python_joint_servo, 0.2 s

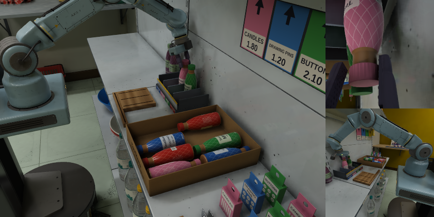R joints -15 59 -10 66 -34 60 70, 739 41 162, 17 -36 -92, 91 41 1, 42. Torso joints 434. Camera 232 -980 641, 29 79 -54, 94 -35 -1
arm.servo_j([-0.256, 1.023, -0.181, 1.146, -0.589, 1.043, 1.222])
arm.gripper.move(0.042)
torso.move(0.434)

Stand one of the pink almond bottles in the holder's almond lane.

arm.servo_j([-0.258, 1.018, -0.182, 1.145, -0.589, 1.050, 1.219])
